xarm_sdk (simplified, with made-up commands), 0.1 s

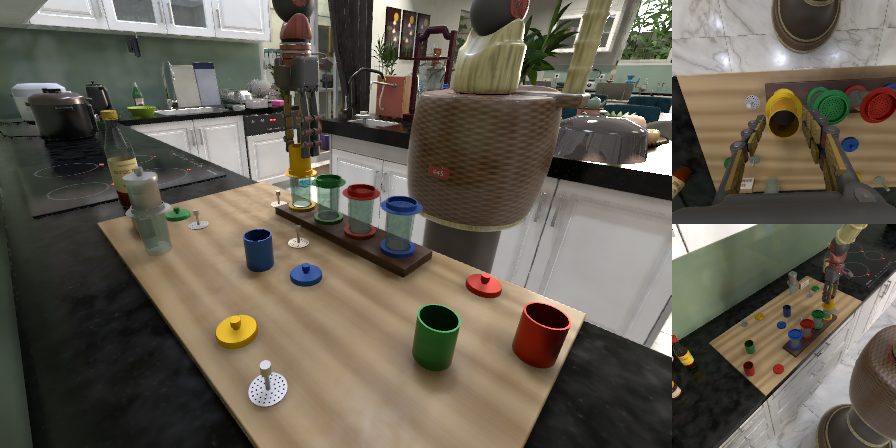R 513 -180 184, 0 0 -100, -3 100 0, 59. Camera 952 423 341, -61 -66 -43, -74 67 1
arm.set_servo_cartesian([512.6, -180.3, 183.6, 179.9, 0.1, -178.2])
arm.set_gripper_position(383)

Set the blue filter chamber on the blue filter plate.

arm.set_servo_cartesian([512.8, -180.4, 186.9, 180.0, 0.1, -178.1])
